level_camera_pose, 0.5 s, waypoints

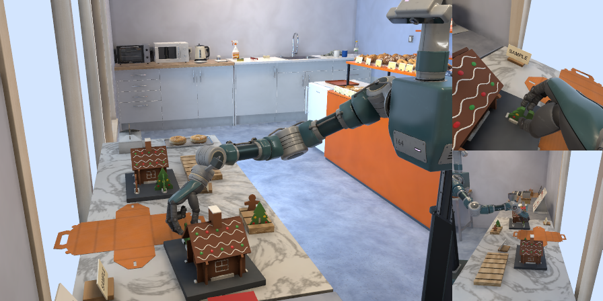R -123 559 1091, 11 92 -38, -93 -3 -36, 18, tips 15 30 125, 24 63 125, 6 63 125, -10 40 66, -21 39 59. Base. Camera 630, -1 29 96, 100 2 0
R469640523511592462407497464018t500500500i500500500m500500500r500500500l500500500 B500500500

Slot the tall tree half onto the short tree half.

R469622523511592462407497464018
